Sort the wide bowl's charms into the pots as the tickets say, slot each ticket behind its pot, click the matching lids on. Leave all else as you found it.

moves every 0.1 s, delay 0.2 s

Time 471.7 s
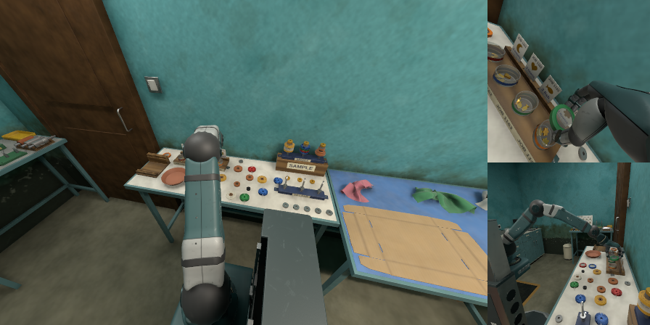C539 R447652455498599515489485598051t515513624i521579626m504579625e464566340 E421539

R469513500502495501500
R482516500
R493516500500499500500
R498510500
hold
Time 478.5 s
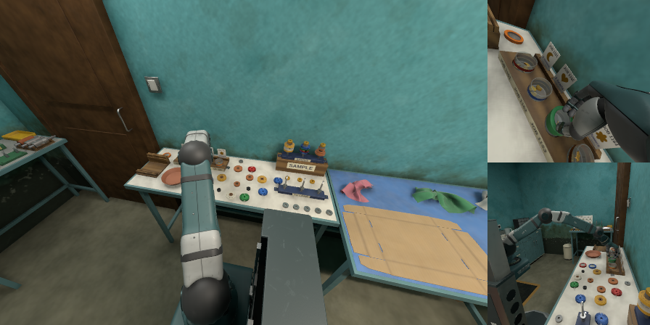C539 R433661457499600501482498598023t516528624i521566625m504566625e457577348 E421539

R500497499t500478500i500518500m500518500
R501493498t500470499i500522500m500518500
R503494489500499499500t500479499m500516500
R506498477t500494500i500507500m500508500
R508500466500498498500t499502501
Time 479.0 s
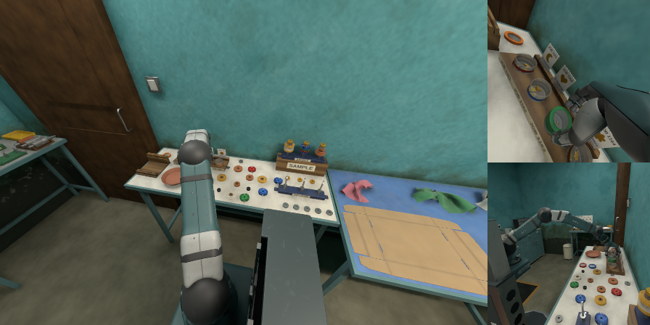C539 R433659455500600501481499598068t516503624i521587625m504584625e458574345 E421539

R509501458500497498500t500504501m500501500
R510502455500497498500
R511504454500497498500
R510507458500498498500
R508509463499498498500
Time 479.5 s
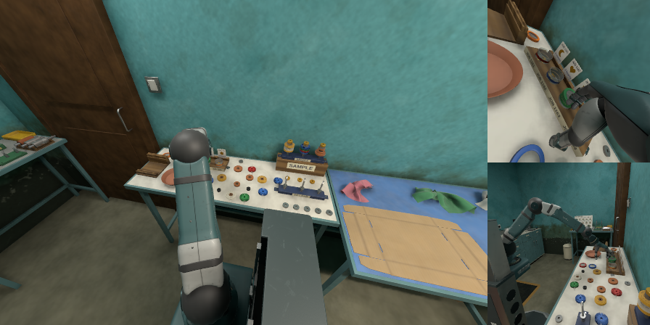C539 R438660433503600503477498597068t515505625i521588626m504588625e461559332 E421539

R506513473
R504514483499499499500
R502509493
hold
hold
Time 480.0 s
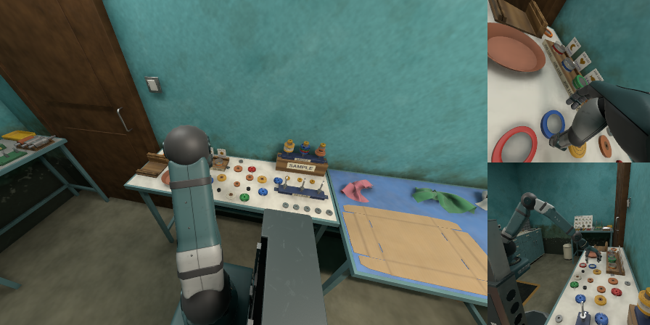C539 R441666420505600502474499597068t515505625i521588626m504588625e462555327 E421539

R500500500
R500502500
R500509500
R500517500
R500519500
R500515499
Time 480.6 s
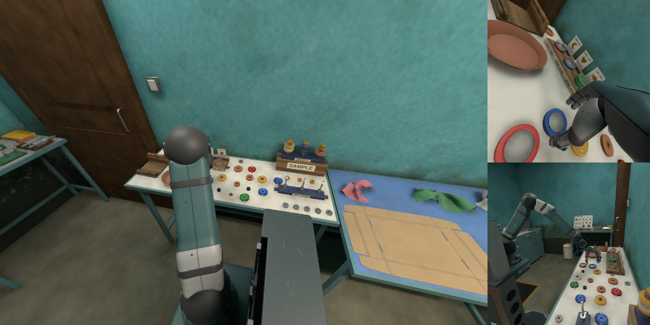C539 R441669420505600502474499597068t515505625i521588626m504588625e461557329 E421539

R500508499
hold
hold
Rt500505500i500497500m500498500
Rt500510500i500493500m500496500
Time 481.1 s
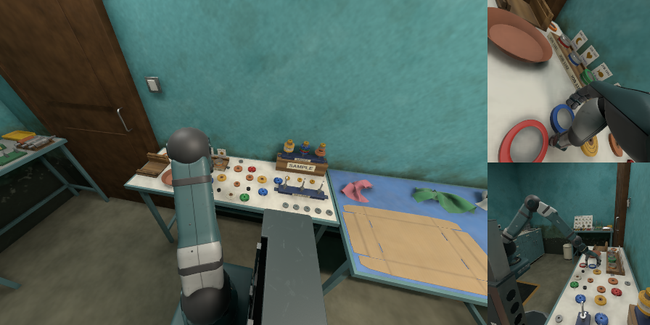C539 R441674420505600502474499597068t515505625i521588626m504588625e461558331 E421539

Rt500515499i500490500m500495499
Rt501514499i500490500m500494499
Rt501513498i500491499m500493499
Rt501512499i500489499m500493500
R500499500i500488499m500493500
R500496500t501513499
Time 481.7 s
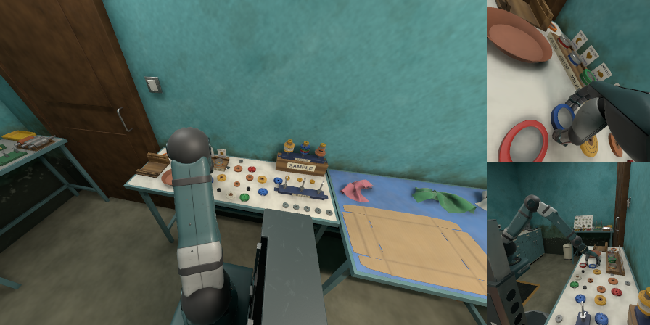C539 R441674420505600502474499597052t515515624i521581625m504581625e461558331 E421539

R500487500t501514498i499490499
R500477500501500500500
R497468504502500500500
R492462511503499501500
R484467522503498501500
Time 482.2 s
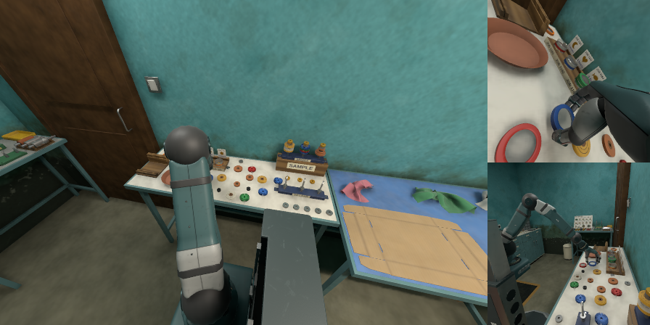C539 R441665421505600504474498597051t515514624i521580625m504580625e462555326 E421539

R476481533504497501500
R471494541504496501500
R469499542504496501500
R468500542505497502500
R468501542505497502500
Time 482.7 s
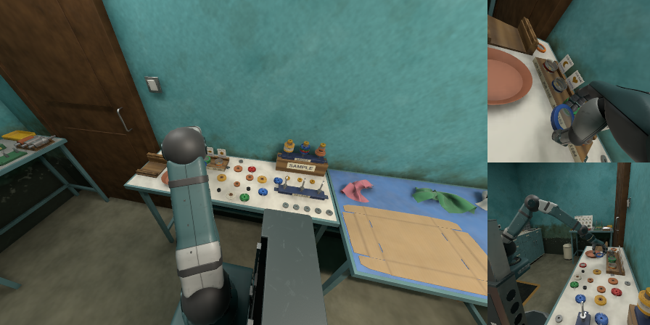C539 R428655439504599510469491595051t515514624i521580625m504580625e457561333 E421539

R471502539505497501500
R475504534505498501500
R481507525504499502500
R488512516
R494511508
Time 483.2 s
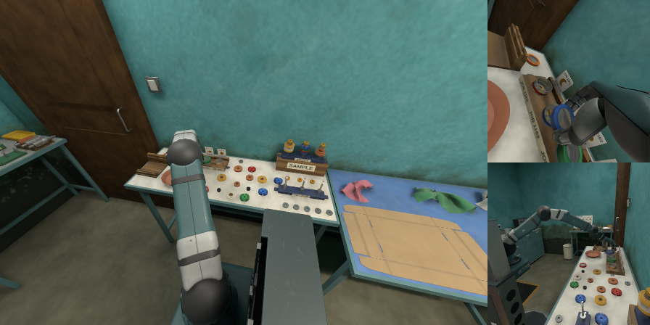C539 R414657458500598517465484592051t515514624i521580625m504580625e451576345 E421539

R497505502501499500500
R499500500
hold
hold
R500502500503497498500
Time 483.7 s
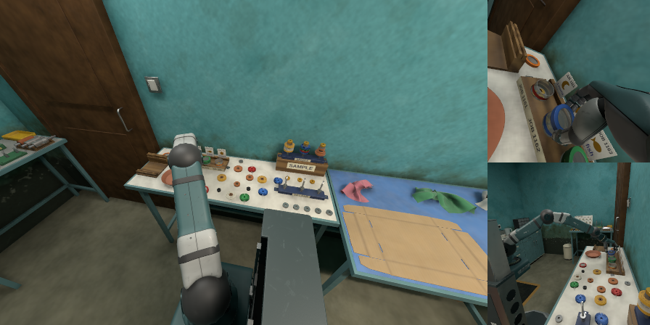C539 R413659460500598519465483592051t515514624i521580625m504580625e450579347 E421539

R499503499506493495500
R499503499507492493500
R499503499507492493500
R499504499507492493500
R498504499507493493500
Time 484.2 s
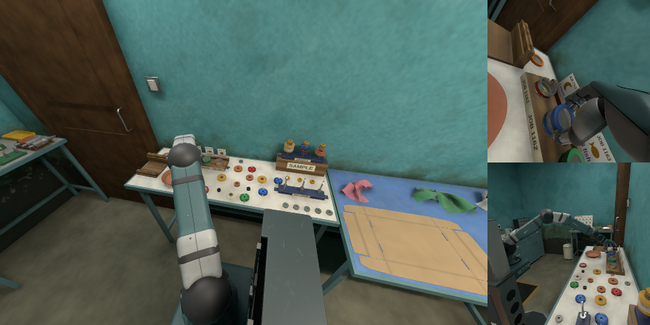C539 R412661460507596528453478586051t515514624i521580625m504580625e449578346 E421539

R498503500504496496500t500515498i500491499
R499502502
R499502502499500500500
R499502502497500499500
R499502502494500498500
